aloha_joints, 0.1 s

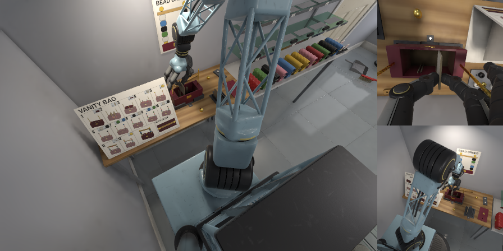R joints 35 25 25 116 -8 43 -97, 612 -122 151, 0 9 -100, -1 100 9, 0, tips 0 -12 175, 30 95 176, 0 8 178, -30 95 176. Torso joints 464. Camera -1 170 799, 44 -25 -86, -49 -87 0
[0.618, 0.438, 0.432, 2.021, -0.131, 0.744, -1.700, 0.00, 0.000, -0.012, 0.175, 0.030, 0.095, 0.176, 0.000, 0.008, 0.178, -0.030, 0.095, 0.176, 0.464]

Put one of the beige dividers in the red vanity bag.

[0.613, 0.441, 0.431, 2.025, -0.134, 0.735, -1.693, 0.00, 0.000, 0.005, 0.167, 0.030, 0.095, 0.176, 0.000, -0.019, 0.163, -0.030, 0.095, 0.176, 0.464]
